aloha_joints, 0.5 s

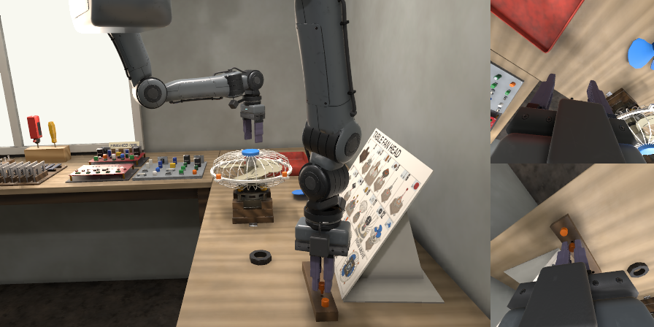R joints 48 73 -121 90 -18 -11 -117, 197 -511 48, 0 0 -100, -64 77 0, 12. L joints 10 0 -6 88 7 -98 0, 490 210 178, 0 0 -100, 0 -100 0, 64. Torso joints 595. Base. Camera -263 -1033 473, 48 84 -26, 86 -51 -4
[0.174, -0.003, -0.113, 1.532, 0.122, -1.707, -0.009, 0.68, 0.840, 1.282, -2.119, 1.571, -0.314, -0.194, -2.048, 0.13, 0.595, 0.000, 0.000, 0.000]

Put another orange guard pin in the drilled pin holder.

[0.174, -0.003, -0.113, 1.532, 0.122, -1.707, -0.009, 0.68, 0.815, 1.246, -2.120, 1.528, -0.291, -0.183, -2.038, 0.00, 0.595, 0.000, 0.000, 0.000]
